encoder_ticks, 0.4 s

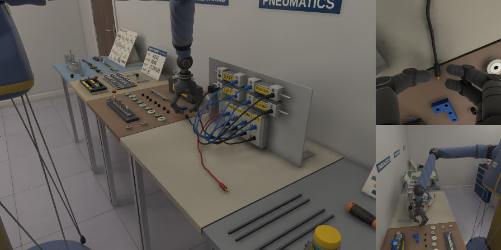R joints 91 14 -127 80 -51 6 9, 834 -50 36, 2 3 -100, -86 52 0, 26, tips 0 -25 159, 15 23 160, -15 24 160. Torso joints 875. Base. Camera 41 -1212 639, 51 74 -43, 82 -58 -3
3080,2212,601,2961,1462,2113,2151,26,0,-25,159,15,23,160,-15,24,160,875,0,0,2048

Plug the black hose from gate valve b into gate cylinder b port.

3070,2175,587,2914,1411,2138,2043,26,0,-25,159,15,24,160,-15,24,160,875,0,0,2048
